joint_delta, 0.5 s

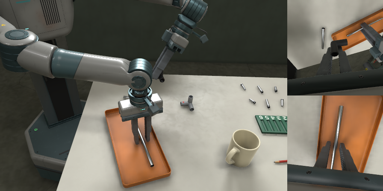R joints 86 -12 -98 45 -91 81 -110, 714 140 17, 6 -1 -100, -22 -98 -1, 28. L joints 70 62 -61 104 110 -81 101, 568 280 143, -1 -56 -83, 88 -40 26, 17. Torso joints 635. Camera 1165 -119 665, -65 38 -66, 51 86 0

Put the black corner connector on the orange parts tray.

R542514519525520535506500 L524427472498461484599483
